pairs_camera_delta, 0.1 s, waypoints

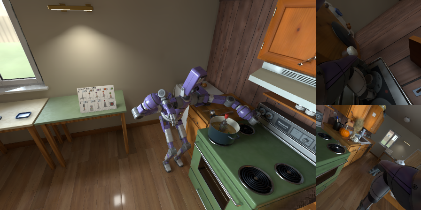R 112 122 1172, 6 92 39, 43 33 -84, 96, tips 15 -12 123, 21 106 124, 4 106 125, -13 107 122. L 1094 72 1596, 97 -12 22, 26 43 -86, 54, tips 15 -13 124, 25 -82 125, 6 -82 125, -10 -42 60. Base. Camera 1039, 2 -85 -53

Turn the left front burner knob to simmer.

R: position x=+0 y=+0 z=+0 rotation rx=-0.1 ry=+0.0 rz=-0.1 | L: position x=+0 y=+0 z=+0 rotation rx=-0.6 ry=+0.0 rz=+0.1 grip=+17 thumb thumb_x=+0 thumb_y=+9 thumb_z=+0 index index_x=-2 index_y=-8 index_z=+0 middle middle_x=+0 middle_y=-8 middle_z=+0 ring ring_x=+0 ring_y=+1 ring_z=+4 | base forward=+0 left=+0 turn_left=+0.0
